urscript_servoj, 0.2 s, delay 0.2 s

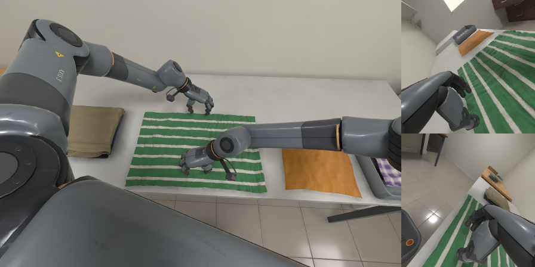R joints 77 29 -107 93 -67 23 128, 326 119 875, 0 0 -100, -30 95 0, 51, tips 17 13 124, 27 81 125, 6 81 125, -16 81 121. L joints 75 58 -120 72 -6 33 76, 592 210 878, 1 1 -100, -31 95 0, 51, tips 17 -13 124, 27 -81 124, 6 -81 125, -16 -81 121. Torso joints 747. Base. Head 21 57. Camera 115 25 1488, 50 19 -84, 35 -94 0
servoj([1.3491, 0.5047, -1.8735, 1.6291, -1.1728, 0.4074, 2.2396]) # right
rq_move(119) # right
set_thumb([0.017, 0.013, 0.124]) # right
set_index([0.027, 0.081, 0.125]) # right
set_middle([0.006, 0.081, 0.125]) # right
set_ring([-0.016, 0.081, 0.121]) # right
servoj([1.3151, 1.0154, -2.0900, 1.2601, -0.1083, 0.5720, 1.3235]) # left
rq_move(118) # left
set_thumb([0.017, -0.013, 0.124]) # left
set_index([0.027, -0.081, 0.124]) # left
set_middle([0.006, -0.081, 0.125]) # left
set_ring([-0.016, -0.081, 0.121]) # left
set_torso([0.747])
set_base([0.000, 0.000, 0.0000])
set_head([0.3605, 1.0008])

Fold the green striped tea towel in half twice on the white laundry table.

servoj([1.3336, 0.5001, -1.8760, 1.6163, -1.1735, 0.4044, 2.2256]) # right
rq_move(118) # right
set_index([0.027, 0.080, 0.125]) # right
set_ring([-0.015, 0.080, 0.121]) # right
servoj([1.3001, 1.0024, -2.0842, 1.2453, -0.1032, 0.5693, 1.3145]) # left
rq_move(117) # left
set_thumb([0.017, -0.013, 0.123]) # left
set_middle([0.006, -0.080, 0.125]) # left
set_ring([-0.015, -0.080, 0.121]) # left
set_base([0.000, 0.000, 0.0002])
